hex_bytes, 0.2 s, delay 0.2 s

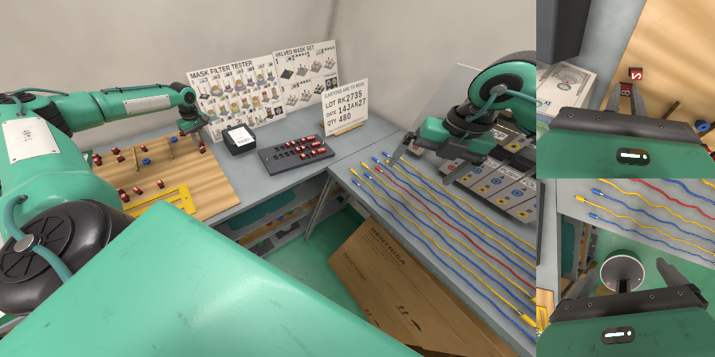R 373 330 293, 0 100 0, 87 0 -49, 110. L -304 516 630, 0 100 -1, -70 -1 -72, 19. Base. Head 29 51. Camera 562, 0 78 63, 100 0 0

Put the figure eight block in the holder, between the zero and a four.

8008008008008008000009427286787FF7F6720FFF800800800800800
